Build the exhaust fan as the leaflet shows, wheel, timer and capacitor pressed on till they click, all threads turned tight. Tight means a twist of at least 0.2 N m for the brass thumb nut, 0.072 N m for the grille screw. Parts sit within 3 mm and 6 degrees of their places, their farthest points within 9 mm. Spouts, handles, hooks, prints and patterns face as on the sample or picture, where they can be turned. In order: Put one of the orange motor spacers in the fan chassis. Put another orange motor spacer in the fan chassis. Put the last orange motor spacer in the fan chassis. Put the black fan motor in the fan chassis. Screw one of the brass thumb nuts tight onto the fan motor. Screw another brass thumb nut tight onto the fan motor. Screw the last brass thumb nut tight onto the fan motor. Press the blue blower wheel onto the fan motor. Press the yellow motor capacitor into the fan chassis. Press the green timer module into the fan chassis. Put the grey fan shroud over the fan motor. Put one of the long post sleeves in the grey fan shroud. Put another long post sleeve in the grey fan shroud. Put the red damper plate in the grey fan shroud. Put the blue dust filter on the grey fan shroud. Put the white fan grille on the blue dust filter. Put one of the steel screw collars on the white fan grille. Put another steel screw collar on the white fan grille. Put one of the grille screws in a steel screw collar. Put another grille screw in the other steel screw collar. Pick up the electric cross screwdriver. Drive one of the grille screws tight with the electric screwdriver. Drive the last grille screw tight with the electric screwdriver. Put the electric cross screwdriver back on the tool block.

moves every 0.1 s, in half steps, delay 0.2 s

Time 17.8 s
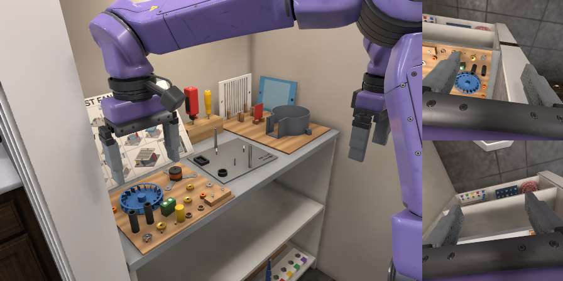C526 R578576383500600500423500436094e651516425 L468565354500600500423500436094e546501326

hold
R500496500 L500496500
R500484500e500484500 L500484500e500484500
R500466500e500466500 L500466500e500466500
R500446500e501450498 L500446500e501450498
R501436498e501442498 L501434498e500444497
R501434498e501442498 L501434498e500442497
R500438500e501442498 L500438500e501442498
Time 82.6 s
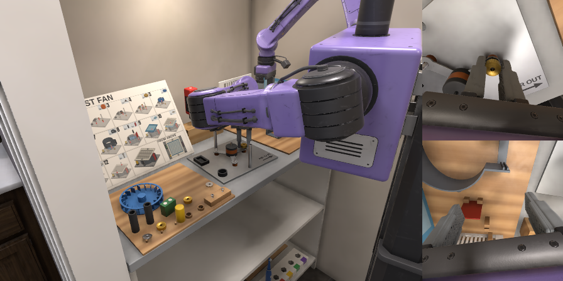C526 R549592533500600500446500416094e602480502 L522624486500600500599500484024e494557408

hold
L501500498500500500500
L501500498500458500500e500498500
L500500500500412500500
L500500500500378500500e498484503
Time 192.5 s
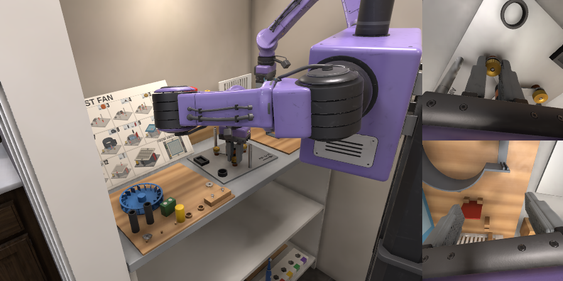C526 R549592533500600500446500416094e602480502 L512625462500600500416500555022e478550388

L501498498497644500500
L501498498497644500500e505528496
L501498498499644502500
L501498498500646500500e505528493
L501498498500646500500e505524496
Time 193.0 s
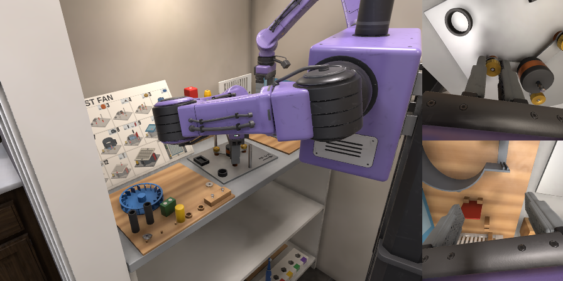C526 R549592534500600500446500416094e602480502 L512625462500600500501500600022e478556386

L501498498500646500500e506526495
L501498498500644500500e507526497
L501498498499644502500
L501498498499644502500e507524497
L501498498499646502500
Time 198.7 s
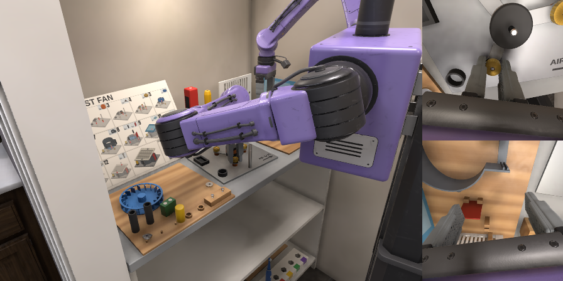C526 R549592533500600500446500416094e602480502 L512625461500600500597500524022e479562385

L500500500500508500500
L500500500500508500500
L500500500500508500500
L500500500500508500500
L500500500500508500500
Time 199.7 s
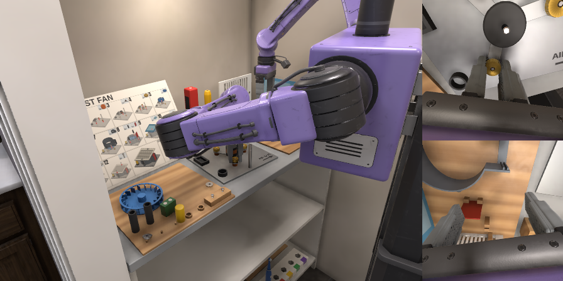C526 R549592533500600500446500416094e602480502 L512625461500600500599500514022e480563385

L500500500500508500500
L500500500500510500500
L500500500500510500500
hold
L500500500500508500500
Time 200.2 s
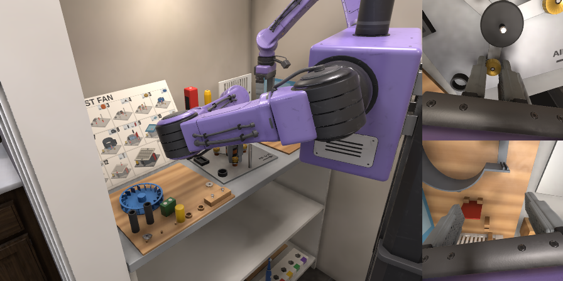C526 R549592533500600500446500416094e602480502 L512625461500600500600500509022e480563385

L500500500500508500500
L500500500500510500500
L500500500500510500500
L500500500500500500500
hold
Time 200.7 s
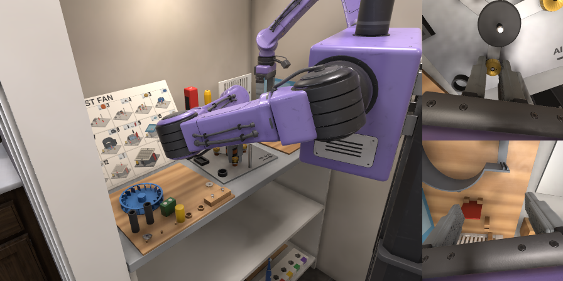C526 R549592533500600500446500416094e602480502 L512625461500600500600500505022e480563385

hold
L500500500500496500500
hold
L500500500500498500510
hold
hold
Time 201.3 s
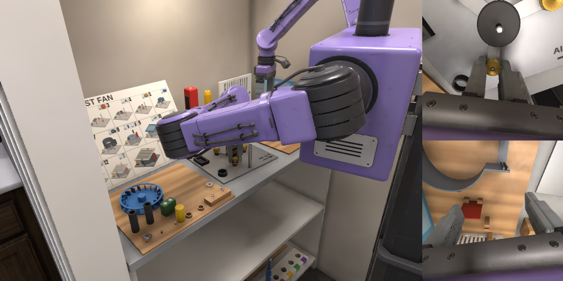C526 R549592533500600500446500416094e602480502 L512625461500600500600500505022e480563385

hold
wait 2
L500486500
L500468500
L500440500e492470504
L501420498500500500503e489460502
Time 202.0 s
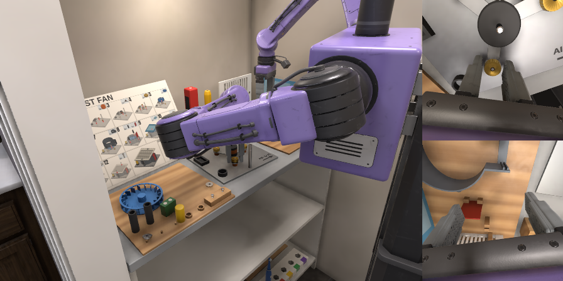C526 R549592533500600500446500416094e602480502 L512625462500600500600500505032e479562385

L501408498
L501408498500500500504
L500422500
L500442500
L500466500
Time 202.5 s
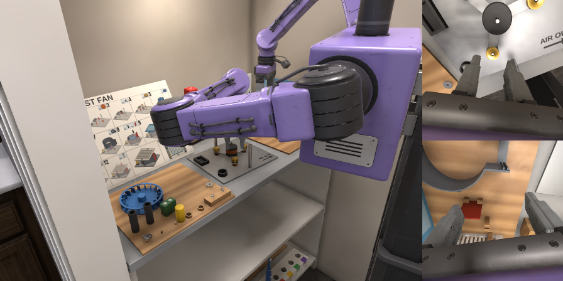C526 R549592533500600500446500416094e602480502 L512610461500600500600500505038e477554385

hold
hold
hold
hold
hold
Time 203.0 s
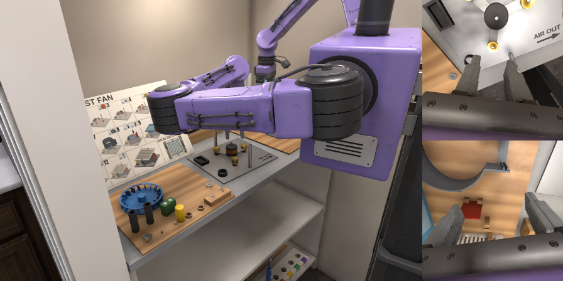C526 R549592533500600500446500416094e602480502 L512603462500600500600500505038e476549386

L498504496498498499500
L491512489496494499500
L477528477491486499500e494482491
L461542462484478498500e488462479
L438554449482468497500e486444475
Re500502500 L416562435480456498500e486432465
L391562422481444499500e485420455
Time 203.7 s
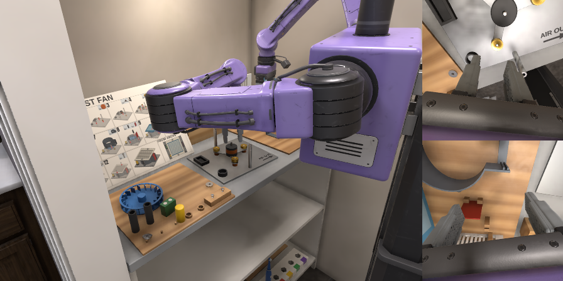C526 R549592533500600500446500416094e602480502 L510606459501600496599500511038e476547384

L368558413486434500500e488414447
L345548404490424503500e491414440
L331534399497418505500e496416433
L322518395504414508500e502418432
L323504396509416511500e507422431
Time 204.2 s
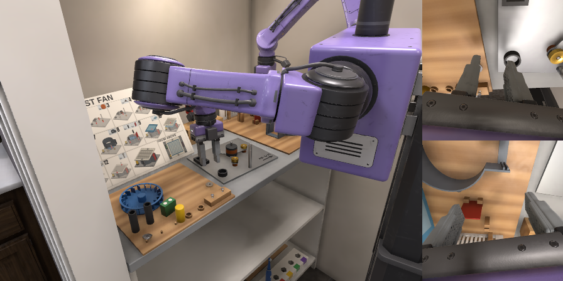C526 R549592534500600500446500416094e602480502 L488618444506599485588502547038e473532376

L331494399514422515500e510432434
L350486408514432515500e512444442
L376484419514444515500e512456452
L406484438511458513500e510468465
L440488460506474509500e508480479
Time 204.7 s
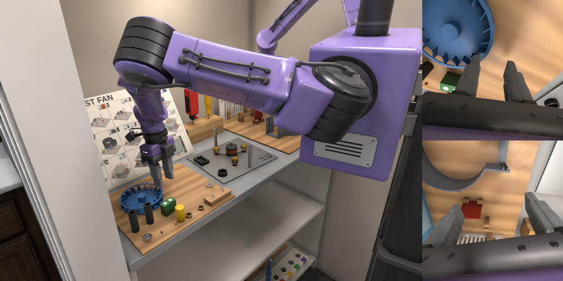C526 R549592533500600500446500416094e602480502 L454620424505600494549502587038e474517362

hold
L489498492
hold
hold
L498514499
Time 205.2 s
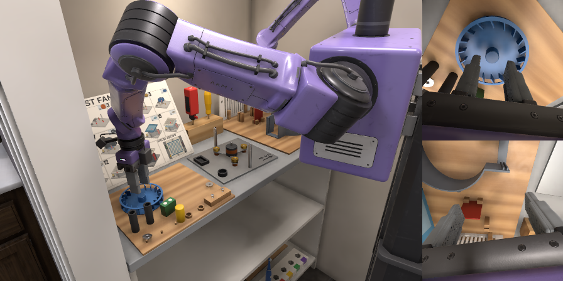C526 R549592533500600500446500416094e602480502 L442618416500600500531500595038e475513357

L498528499
L498546499
L497554500
L500552500
L500542500
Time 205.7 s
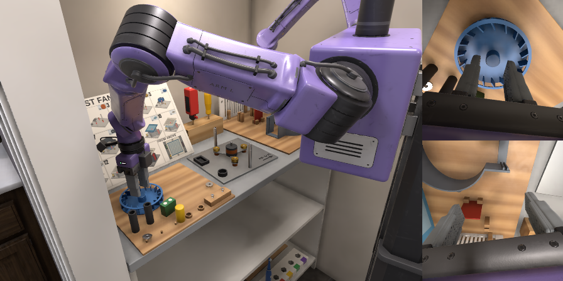C526 R549592533500600500446500416094e602480502 L441621416500600500531500595038e474515359

hold
hold
L500504500
L500502500502500501462
hold
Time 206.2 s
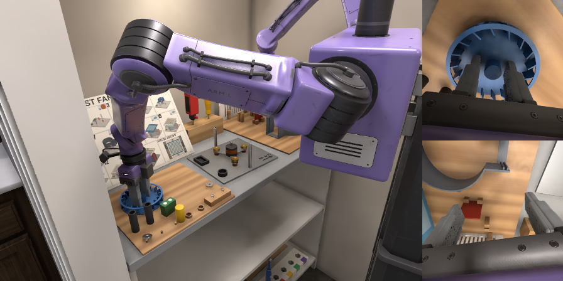C526 R549592533500600500446500416094e602480502 L441629416500600500531500595038e473519361

hold
hold
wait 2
L502486501
L508472506
L530464526500500500500
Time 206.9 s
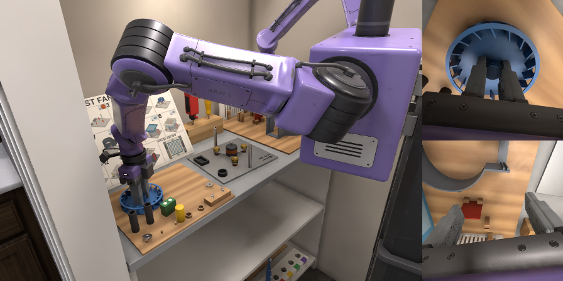C526 R549592533500600500446500416094e602480502 L441629416500600500531500595023e473519361

L556466549
L583468574500502500500
L598468587
L608468594500504500500
L611468596e528470571
